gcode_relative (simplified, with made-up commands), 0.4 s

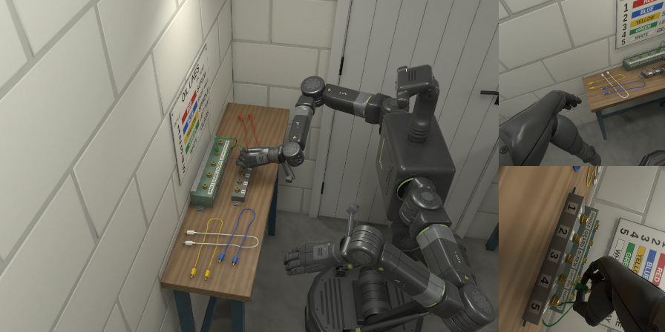R 567 -196 79, 57 -73 -39, 80 60 4, 2, tips 18 34 106, 19 58 107, 7 45 62, -10 43 55, -22 42 50. L 347 402 256, 0 -34 -94, -100 0 0, 96, tips 15 12 123, 21 -106 124, 4 -106 125, -13 -107 122, -28 -104 102. Base. Camera 475 1147 1296, 4 -73 -69, -100 -5 0

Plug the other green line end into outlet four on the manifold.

T1 G91 G1 X-0.6 Y1.0 Z-11.5 A-1.0 B0.4 C0.0 S0.0
